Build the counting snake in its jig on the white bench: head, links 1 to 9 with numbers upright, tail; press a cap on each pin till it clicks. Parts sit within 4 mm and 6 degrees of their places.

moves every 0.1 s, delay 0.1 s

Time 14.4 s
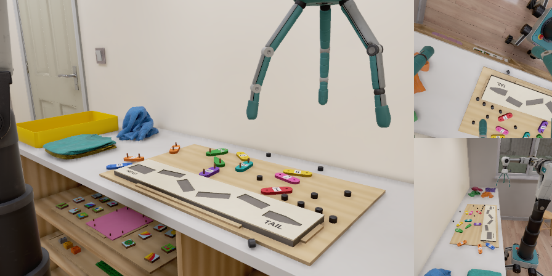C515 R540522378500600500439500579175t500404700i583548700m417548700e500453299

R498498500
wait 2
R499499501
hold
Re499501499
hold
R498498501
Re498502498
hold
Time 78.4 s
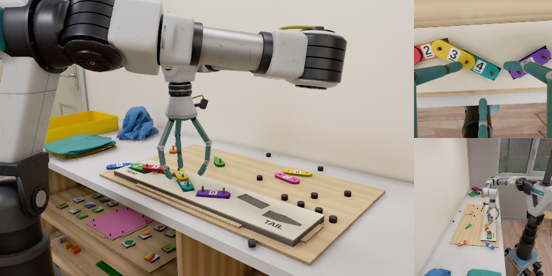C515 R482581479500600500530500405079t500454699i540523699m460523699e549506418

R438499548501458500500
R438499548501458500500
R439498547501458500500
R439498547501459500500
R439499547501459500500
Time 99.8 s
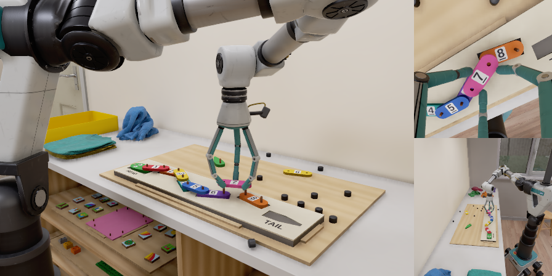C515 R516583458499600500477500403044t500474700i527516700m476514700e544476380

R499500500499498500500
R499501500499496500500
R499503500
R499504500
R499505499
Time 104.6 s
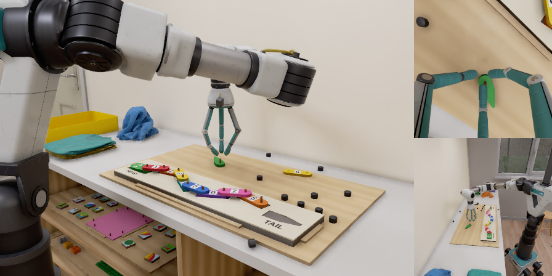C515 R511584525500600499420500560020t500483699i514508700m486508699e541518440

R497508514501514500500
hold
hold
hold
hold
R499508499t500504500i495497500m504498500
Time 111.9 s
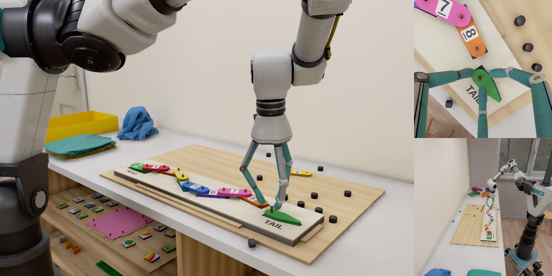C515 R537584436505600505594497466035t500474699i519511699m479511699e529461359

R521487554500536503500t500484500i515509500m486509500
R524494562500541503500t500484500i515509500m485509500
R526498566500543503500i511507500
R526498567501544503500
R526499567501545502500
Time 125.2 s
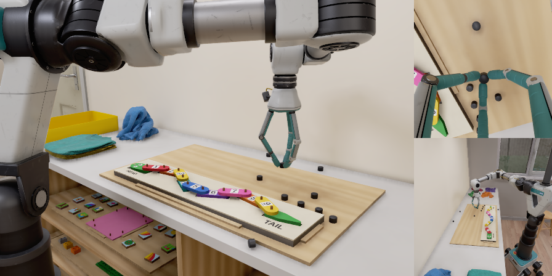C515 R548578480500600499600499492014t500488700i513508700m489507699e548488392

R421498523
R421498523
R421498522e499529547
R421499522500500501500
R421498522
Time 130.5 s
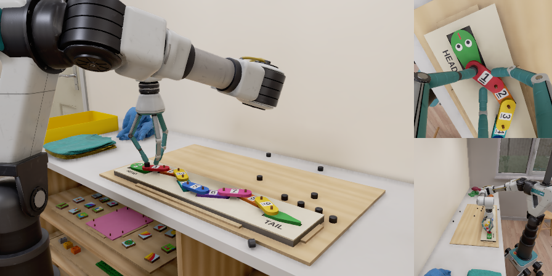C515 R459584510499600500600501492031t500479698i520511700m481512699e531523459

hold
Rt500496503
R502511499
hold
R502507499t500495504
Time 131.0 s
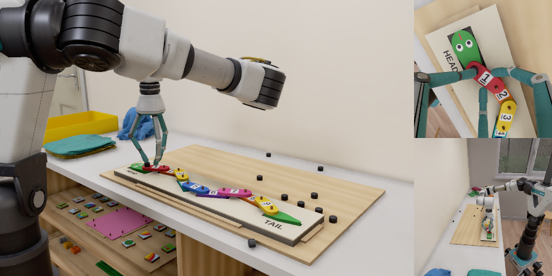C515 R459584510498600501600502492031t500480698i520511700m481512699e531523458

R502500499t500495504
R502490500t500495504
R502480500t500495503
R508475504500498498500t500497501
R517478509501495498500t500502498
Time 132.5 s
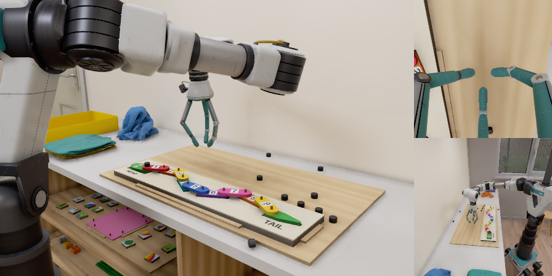C515 R500577530505600505596494527032t500478700i520511700m481512699e539513449

R565500533503483496500
R565501533503483495500
R565507534502483495500
R565517534502482495500
R563528533502483495500
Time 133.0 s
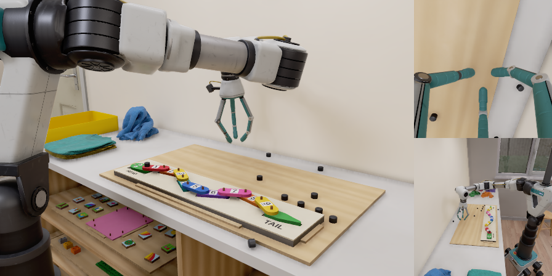C515 R527578544509599510586487549032t500478700i520511700m481512699e539510449

R561535530502484495500
R551535525502486495500
R538529518501490496500
R523519512501493497500
R512509505
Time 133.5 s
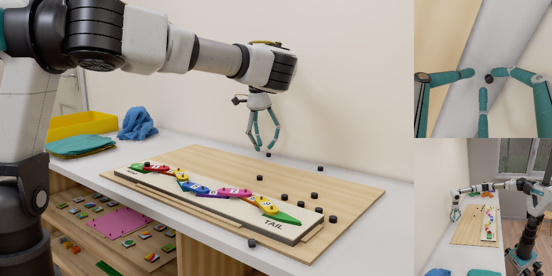C515 R551590555512598513574483565032t500478700i520511700m481512699e535513456

hold
hold
R499499499
hold
Rt500503500i497498500m502499500
R501504500t500505500i495497500m503498500
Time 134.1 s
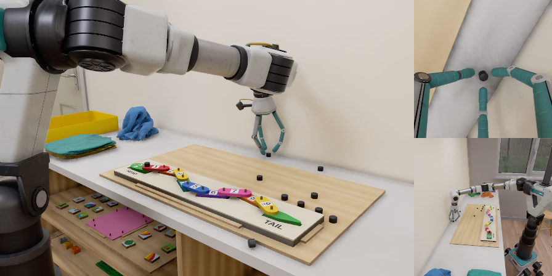C515 R554593557513598514571481568032t500478700i520511700m481512699e534514458

R503509501t500505500m503498500
R503511501t500505500i495497500m503498501
R501508501t500505500i495497500m503498501
Rt500505500i495497500m504497500
Rt500505500i495497500m505497500
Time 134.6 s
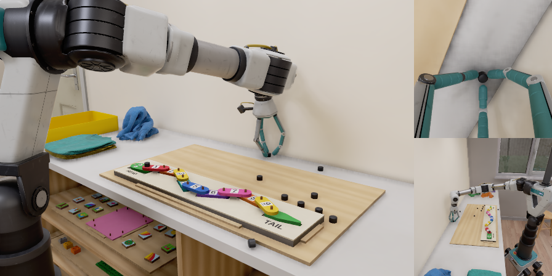C515 R556596557513598514571481568019t500485700i513507700m485509700e533515459

Rt500499500i500499500m505497500
R499498499t500502499i497497498m503498499
R497492498t500505498i493495497m506497497
R494483496i492496497m504497497
R483468490
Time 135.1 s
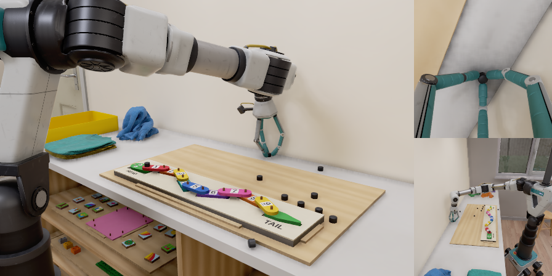C515 R555596558513598514571481568014t500487700i511506700m488507700e533515459

R471457483i494496498
R455454473
R442458465
R434471459
R430483456
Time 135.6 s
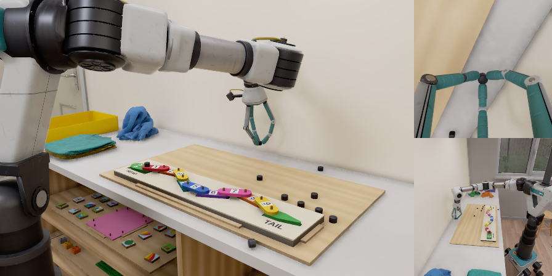C515 R543582551513598515571480567014t500487699i510507700m487507699e539510451

R428493456498500501500m506498499
R428498456
R428499456
R428499456
R428499456
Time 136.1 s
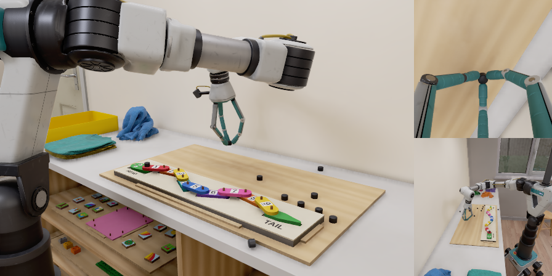C515 R515578535513598514571481568014t500487699i511507700m488507700e542510444

R428499456498500501500
R428500457
R429502457
R432505459499500501500
R438508462
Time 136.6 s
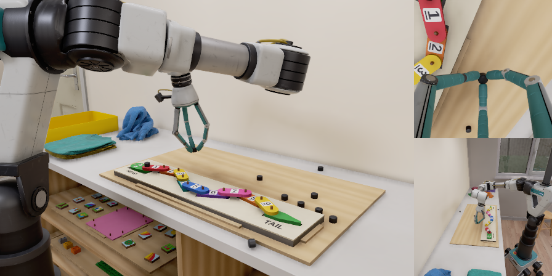C515 R487578518513598513571482568014t500487699i511507700m488507700e540513447

R451508469
R465506478
R480503487
R489501494499500501500
R496500497
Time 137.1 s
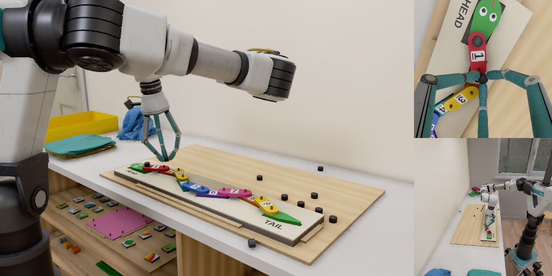C515 R468581508512599512571483568014t500487699i511507700m488507700e535518454

hold
hold
Ri494495498m505496498
R499500500501500500500
R499501501502500500500
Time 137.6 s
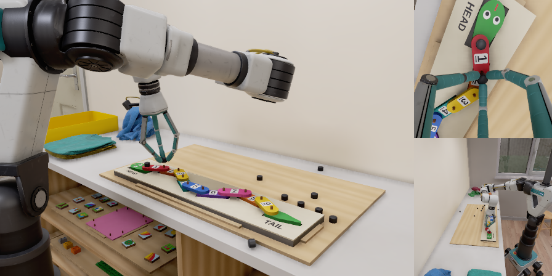C515 R467582507511599512572484568014t500487699i511506700m488507700e535518454

R499502501
R499504500
R499505500
R499507499
R499507499
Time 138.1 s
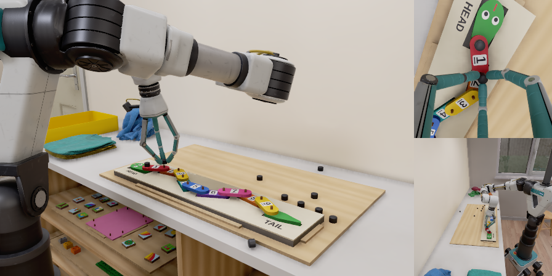C515 R467583508511599513572483568014t500487699i511506700m488507700e535519454

R499507499
R499505499
hold
R499501500
hold
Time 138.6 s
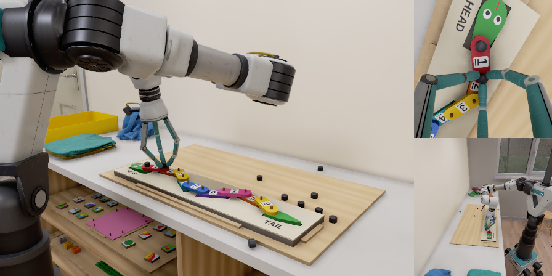C515 R467586507511599513572483568014t500487699i511506700m488507700e535520453

hold
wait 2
R499500499t500502499i497498499m503499499
Rt500501500i500500501m501500500
Rt500499500i501500500m499500500
R499499499t500498500i502501500m498501500
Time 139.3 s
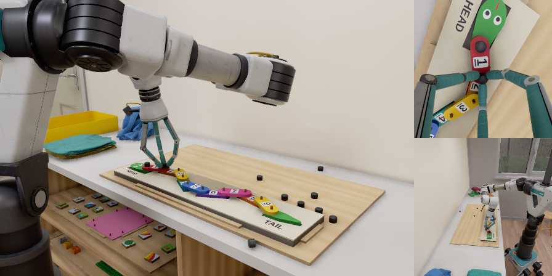C515 R467586508511599513572483568014t500487699i511507700m487507700e535520453

R499497499t500497500m498501500
R499494500t500497500i503501500m497502500
R500488501499500500500t500493500i507504500m494504500
R502485503498500502500m495503500
R508487508494500505500m497502500
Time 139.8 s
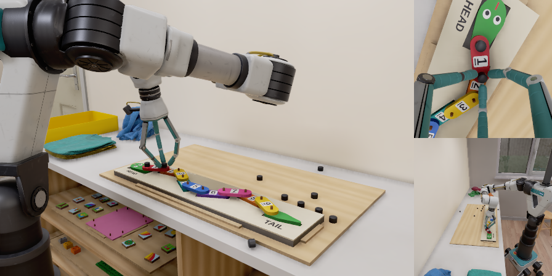C515 R467585508511599513572483568024t500482700i515509700m483509700e535520453

R513492512490500508500
R514498513489500509500i500500499
R510503511491500507500
R505508506
R502510502498500502500
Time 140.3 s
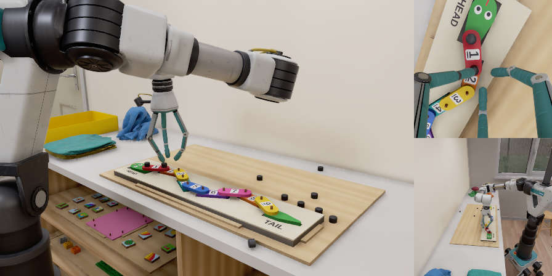C515 R471582511502600502573497569032t500478700i519511699m480511700e536518452

R500511499
R500513499
R500512500
Rt500498502
hold
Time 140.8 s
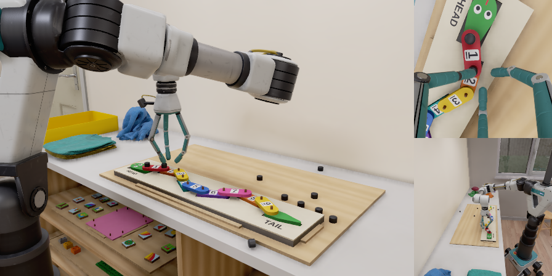C515 R471584511499600500572501569031t500479698i519511699m480511700e536519451

Rt500497503
hold
Rt500496503
R500507500t500496503
R500500500t500495504
R501490500
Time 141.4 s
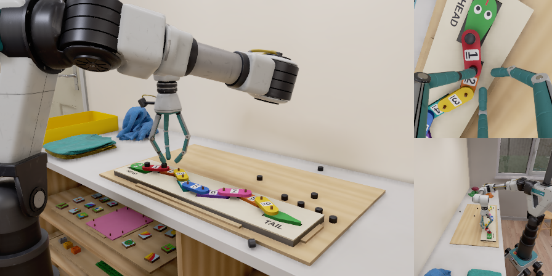C515 R471584511498600499572502569031t500479699i519511699m480511700e536519451

R502479499
R510475499501501498500
R523477500t500501498
R540487502501502499500t500503498
R558494504501503499500
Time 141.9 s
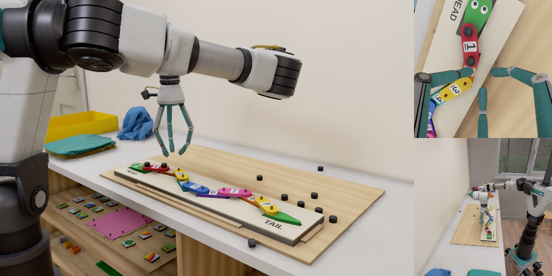C515 R476577512500600500573500568033t500476701i519511699m480511700e538516450

R570498505501504499500t500501499
R576498505501504499500
R579499506501504499500
R580499506501504499500e514483464
R580499506501505499500
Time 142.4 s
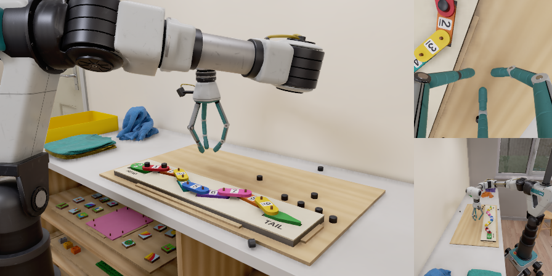C515 R504577514501600501576499565032t500477699i519511699m480511700e545510436

R580498506502505498500
R579499505
R579498506502504498500
R580499505501504499500
R580499506501505499500
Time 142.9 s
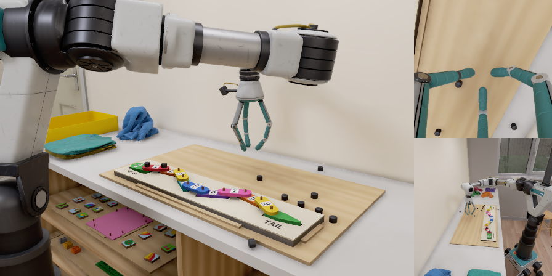C515 R537577516502600502580497560032t500477699i519511699m480511700e548505426

R580501506501504499500
R579503506502504498500
R579510505502504498500
R578520505502504498500
R571529504501504498500
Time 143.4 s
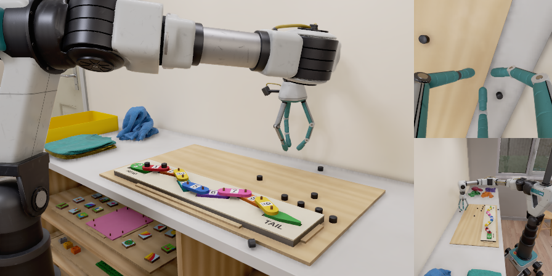C515 R569579518502600504583496555032t500477699i519511699m480511700e548505427

R560534504501503498500
R542532502
R525525501
R511516500
hold
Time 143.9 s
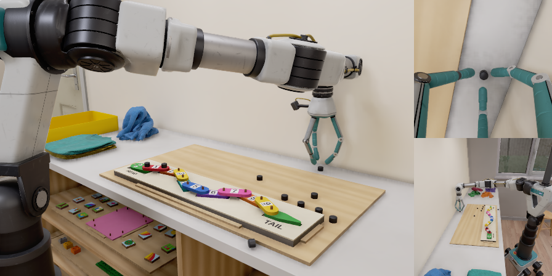C515 R590591519503600504585495552032t500477699i519511699m480511700e545509435

R500502499500501499500
hold
hold
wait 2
R498498499
R498497499
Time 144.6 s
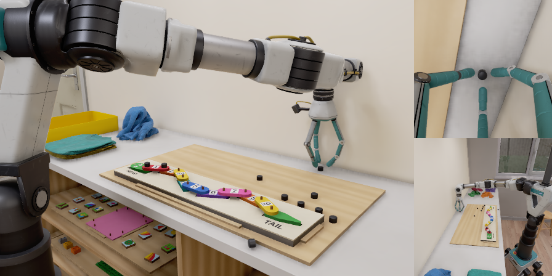C515 R590593519504600504585494552032t500477699i519511699m480511700e544510436

hold
R498497499
hold
R498498499
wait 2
R499505498t500505500i496498500m505497500
R499511498500499500500
R499513498t500505500m505497500
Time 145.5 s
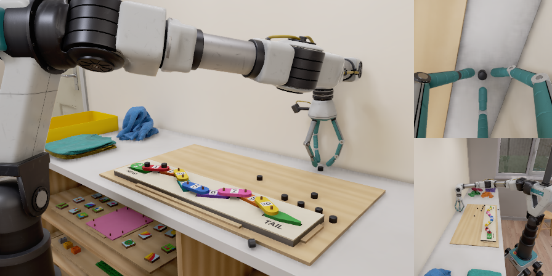C515 R590593519504600504585494552030t500478699i519511699m481511700e544510436

R499509499t500505500i496498500m505497500
Rt500505500i496498500m505497500
Rt500505500i496498500m505497500
Rt500501500i496498500m501500499
R498497499t500503499i496497499m506497498
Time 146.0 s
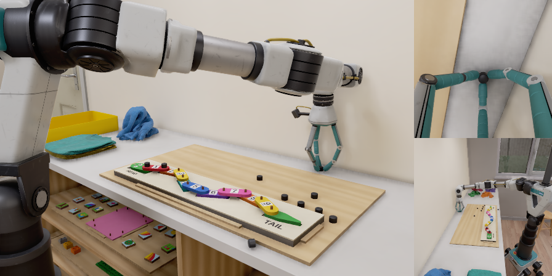C515 R590597519504600504585494552016t500486700i513508699m488506700e544512437

R496491499t500504498i495497498m506497497
R493482498i496497498
R481468495i495497498
R467457493t500503499
R449454489500500501500
